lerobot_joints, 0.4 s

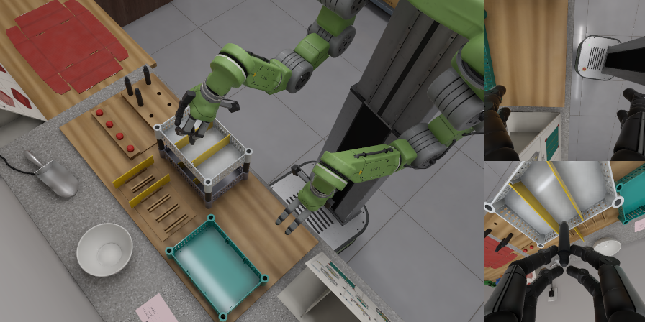R joints -9 -8 76 69 101 149 55, 560 -191 290, 40 -21 -89, 46 89 -1, 15, tips 18 -15 147, 18 16 147, -18 10 145, -18 -9 145. L joints -10 -52 89 76 62 -146 77, 370 129 132, 1 -7 -100, -99 -12 0, 126, tips 18 91 134, 18 -92 135, -18 -91 135, -18 92 135. Torso joints 838. Base. Camera 822 337 1184, -32 -36 -88, -82 57 6
{"right_j1.pos": -9.1, "right_j2.pos": -8.1, "right_j3.pos": 75.9, "right_j4.pos": 68.7, "right_j5.pos": 101.4, "right_j6.pos": 149.2, "right_j7.pos": 54.9, "right_grip.pos": 12, "right_thumb_x.pos": 18.2, "right_thumb_y.pos": -15.2, "right_thumb_z.pos": 146.8, "right_index_x.pos": 18.4, "right_index_y.pos": 15.5, "right_index_z.pos": 146.7, "right_middle_x.pos": -18.4, "right_middle_y.pos": 10.2, "right_middle_z.pos": 144.9, "right_ring_x.pos": -18.4, "right_ring_y.pos": -9.4, "right_ring_z.pos": 145.0, "left_j1.pos": -10.3, "left_j2.pos": -52.4, "left_j3.pos": 89.1, "left_j4.pos": 76.0, "left_j5.pos": 62.3, "left_j6.pos": -145.7, "left_j7.pos": 76.9, "left_grip.pos": 100, "left_thumb_x.pos": 18.4, "left_thumb_y.pos": 91.5, "left_thumb_z.pos": 134.5, "left_index_x.pos": 18.4, "left_index_y.pos": -91.7, "left_index_z.pos": 135.3, "left_middle_x.pos": -18.4, "left_middle_y.pos": -91.2, "left_middle_z.pos": 135.0, "left_ring_x.pos": -18.4, "left_ring_y.pos": 91.5, "left_ring_z.pos": 135.2, "t1.pos": 838.0, "forward.pos": 0.0, "left.pos": 0.0, "turn_left.pos": 0.0}

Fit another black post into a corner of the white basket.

{"right_j1.pos": -19.6, "right_j2.pos": 0.5, "right_j3.pos": 69.6, "right_j4.pos": 65.2, "right_j5.pos": 102.1, "right_j6.pos": 147.7, "right_j7.pos": 58.8, "right_grip.pos": 0, "right_thumb_x.pos": 18.2, "right_thumb_y.pos": -12.2, "right_thumb_z.pos": 144.8, "right_index_x.pos": 18.4, "right_index_y.pos": 10.0, "right_index_z.pos": 144.6, "right_middle_x.pos": -18.4, "right_middle_y.pos": 10.6, "right_middle_z.pos": 145.0, "right_ring_x.pos": -18.4, "right_ring_y.pos": -9.9, "right_ring_z.pos": 145.2, "left_j1.pos": -10.3, "left_j2.pos": -52.4, "left_j3.pos": 89.2, "left_j4.pos": 76.1, "left_j5.pos": 62.3, "left_j6.pos": -145.7, "left_j7.pos": 76.9, "left_grip.pos": 100, "left_thumb_x.pos": 18.4, "left_thumb_y.pos": 92.1, "left_thumb_z.pos": 134.1, "left_index_x.pos": 18.4, "left_index_y.pos": -91.6, "left_index_z.pos": 135.4, "left_middle_x.pos": -18.4, "left_middle_y.pos": -91.1, "left_middle_z.pos": 134.8, "left_ring_x.pos": -18.4, "left_ring_y.pos": 92.0, "left_ring_z.pos": 134.9, "t1.pos": 838.0, "forward.pos": 0.0, "left.pos": 0.1, "turn_left.pos": 0.0}
